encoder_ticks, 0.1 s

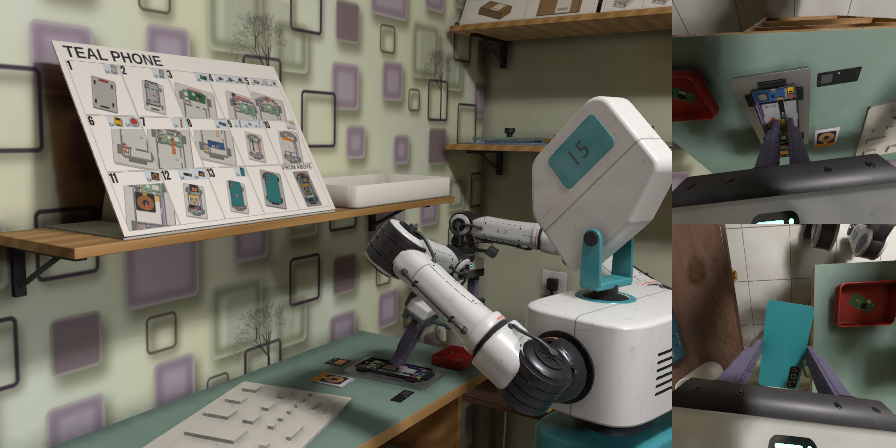R joints 113 23 -115 44 -65 95 -164, 611 -271 56, 0 0 -100, -3 100 0, 78. L joints 124 11 -113 95 -84 77 -82, 522 47 42, 43 14 -89, -32 95 0, 12. Torso joints 200. Base. Camera -555 1161 541, 75 -65 -13, -65 -76 1
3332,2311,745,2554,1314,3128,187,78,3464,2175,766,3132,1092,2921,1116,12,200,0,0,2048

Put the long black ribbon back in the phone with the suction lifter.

3332,2310,745,2551,1314,3129,185,69,3475,2163,752,3166,1057,2914,1165,0,199,0,0,2048
